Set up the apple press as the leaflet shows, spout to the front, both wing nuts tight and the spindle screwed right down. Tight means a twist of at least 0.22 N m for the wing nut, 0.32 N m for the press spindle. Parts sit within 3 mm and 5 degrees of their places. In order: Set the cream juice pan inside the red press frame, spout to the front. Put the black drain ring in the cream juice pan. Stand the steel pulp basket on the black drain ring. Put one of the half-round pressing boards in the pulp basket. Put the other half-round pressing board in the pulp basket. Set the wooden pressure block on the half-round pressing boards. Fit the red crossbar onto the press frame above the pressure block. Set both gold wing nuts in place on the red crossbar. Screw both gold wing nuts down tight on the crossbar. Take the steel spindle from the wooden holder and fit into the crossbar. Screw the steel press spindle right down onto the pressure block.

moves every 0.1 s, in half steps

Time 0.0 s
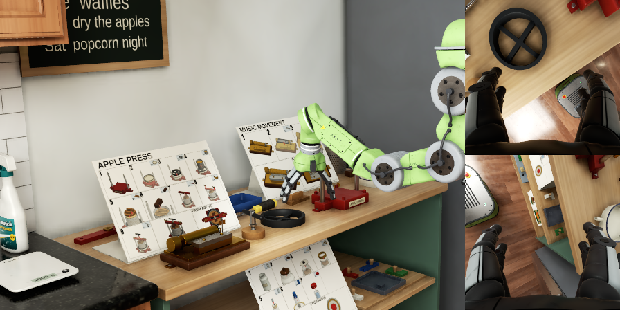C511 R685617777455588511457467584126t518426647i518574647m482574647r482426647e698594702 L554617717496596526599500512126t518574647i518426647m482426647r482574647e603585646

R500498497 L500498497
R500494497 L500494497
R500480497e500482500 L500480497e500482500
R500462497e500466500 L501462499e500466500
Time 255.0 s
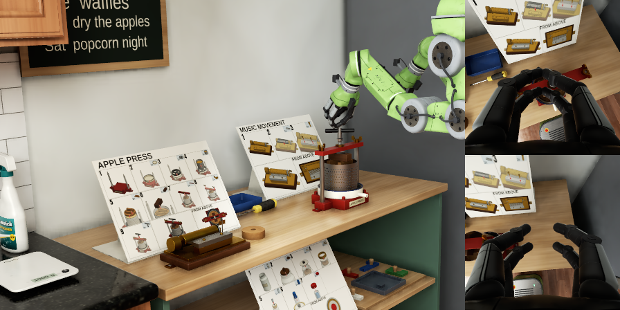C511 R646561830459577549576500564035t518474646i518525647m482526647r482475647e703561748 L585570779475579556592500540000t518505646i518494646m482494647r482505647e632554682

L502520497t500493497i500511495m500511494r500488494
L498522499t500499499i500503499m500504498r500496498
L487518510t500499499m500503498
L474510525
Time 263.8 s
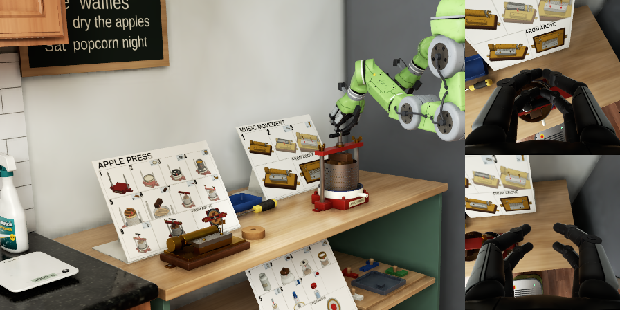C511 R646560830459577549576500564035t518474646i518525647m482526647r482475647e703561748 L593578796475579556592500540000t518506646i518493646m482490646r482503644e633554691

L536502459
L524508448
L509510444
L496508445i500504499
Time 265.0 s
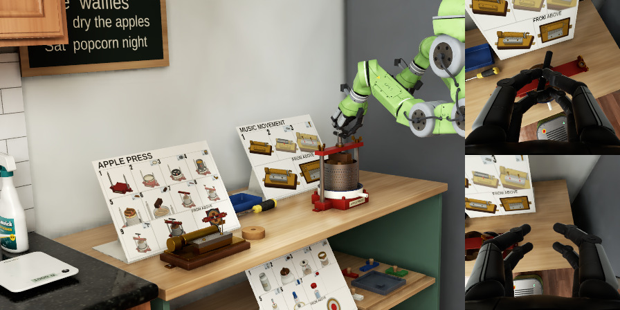C511 R647560830459577549577500564035t518474646i518525647m482526647r482475647e703561748 L591578780476579557592499540000t518506646i518493646m482506638r482515648e635557678

L477506490
hold
L487506490r500486496
Lr500486495
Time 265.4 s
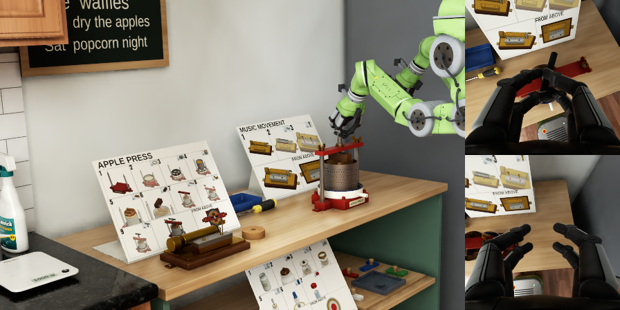C511 R646560830459577549576500564035t518474646i518525647m482526647r482475647e703561748 L590578779476579557592499540000t518506646i518493646m482509636r482517649e635557679

L490506490i500503499
Re500498500 L502506491t500506500i500495500m500475511r500496497e503512500
L513506492t500522501i500479502m500460512r500513499
L521504496t500531501i500469501m500451511r500526498
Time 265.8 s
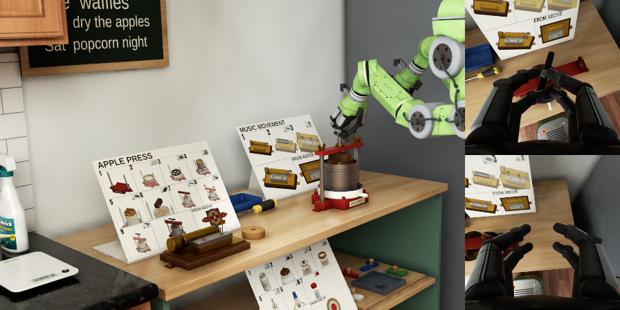C511 R646561830459577549576500564035t518474646i518525647m482526647r482475647e703561748 L592577780476578557592499540020t518519647i518483647m482500639r482520648e635558678

L520500497t500526500i500473500m500451508
L503486490m500450506r500516499
L482472477497498500500m500451503r500505499
L460468460498496499500m500467501
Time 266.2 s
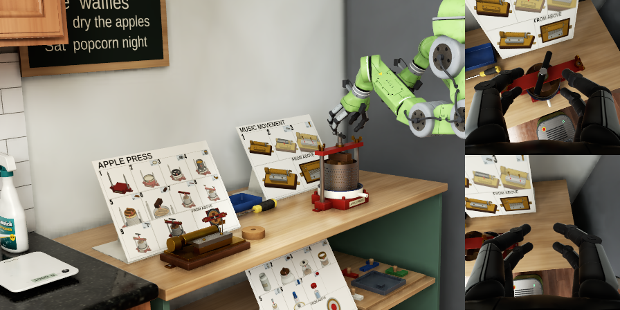C511 R646560830459577549576500565035t518474646i518525647m482526647r482475647e703561748 L592573778475579556591500541061t518539647i518462647m482450646r482540647e636557679

L448462446500490500500m500500499
L436466432500484500500m500513501r500499500
L429470422499480502500m500515501
L424476415499478502500r500499500
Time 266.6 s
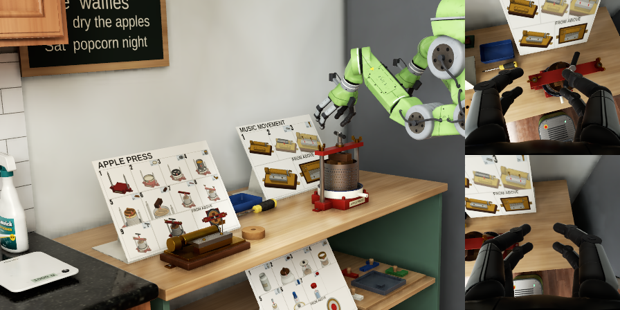C511 R646560830459577549576500564035t518474646i518525647m482526647r482475647e703561748 L578567764469579553586500551061t518539647i518461647m482458647r482540647e633558676

L419480414500474503500r500499500
L418482416502472501500t500499500m500502500
L418484416502474501500i500501500m500502500r500499500
L420484417500476503500r500499500
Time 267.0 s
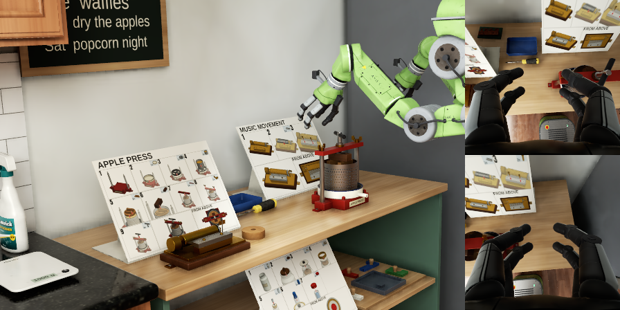C511 R646560830459577549576500564035t518474646i518525647m482526647r482475647e703561748 L561563747460578548576500565061t518538647i518461647m482461647r482539647e631558672

L425484424500478503500
L438486433500482503500
L449488444500488503500
L461490458500492503500
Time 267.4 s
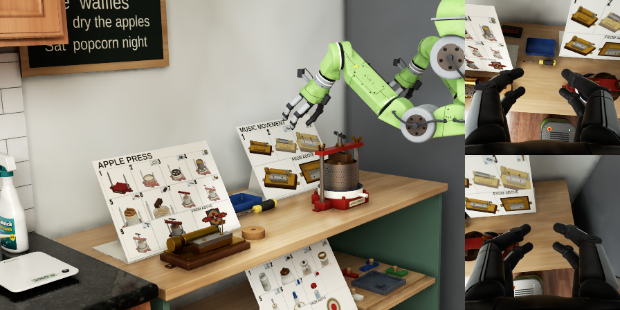C511 R646560830459577549576500564035t518474646i518525647m482526647r482475647e703561748 L548561734454577543568500573060t518538647i518462647m482462647r482539647e628558670

L470492467502494501500
L484496481
L496498492
hold
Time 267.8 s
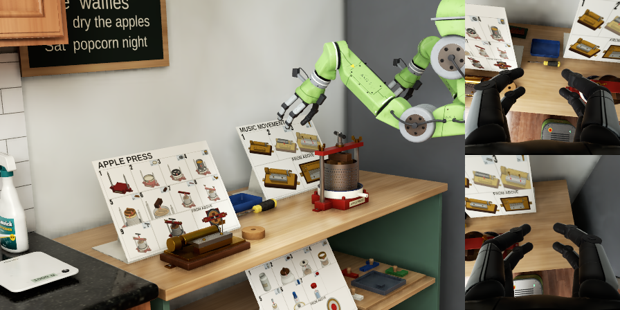C511 R646560830459577549576500564035t518474646i518525647m482526647r482475647e703561748 L545560731453577543567500574060t518538647i518462647m482462647r482539647e626558669

hold
hold
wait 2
L503500500
hold
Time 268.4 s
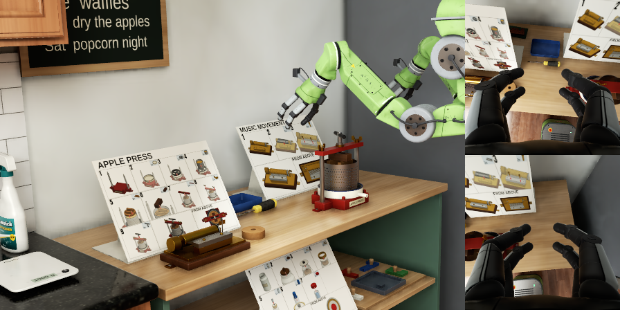C511 R646560830459577549576500564035t518474646i518525647m482526647r482475647e703561748 L545560731453577543567500574060t518538647i518462647m482462647r482539647e627558669

hold
L501498498
hold
hold
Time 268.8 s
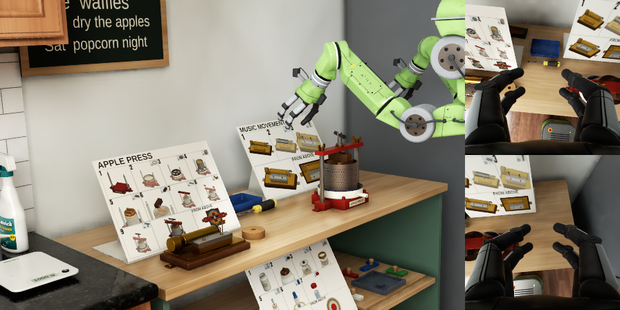C511 R646560830459577549576500564035t518474646i518525647m482526647r482475647e703561748 L545560731453577543567500574060t518538647i518462647m482462647r482539647e627558669

hold
hold
hold
hold
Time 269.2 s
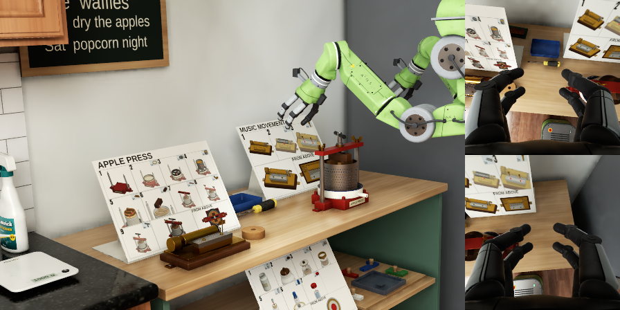C511 R646560830459577549576500564035t518474646i518525647m482526647r482475647e703561748 L545560731453577543567500574060t518538647i518462647m482462647r482539647e627558669

done
